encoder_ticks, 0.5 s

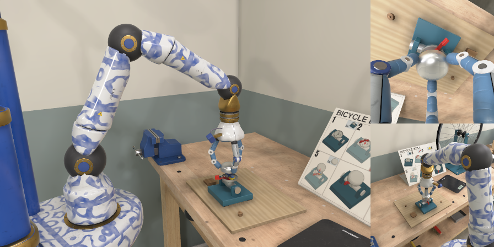R joints 33 18 5 104 -1 58 -87, 439 -211 123, 1 1 -100, 51 86 1, 52, tips 0 -33 147, 30 17 146, -30 17 146. Torso joints 529. Base. Camera -309 -766 527, 68 68 -27, 70 -71 -4
2427,2258,2103,3232,2034,2703,1055,52,0,-33,147,30,17,146,-30,17,146,529,0,0,2048

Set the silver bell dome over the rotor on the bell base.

2428,2268,2101,3236,2032,2691,1055,38,0,-27,145,21,12,144,-21,12,144,529,0,0,2048
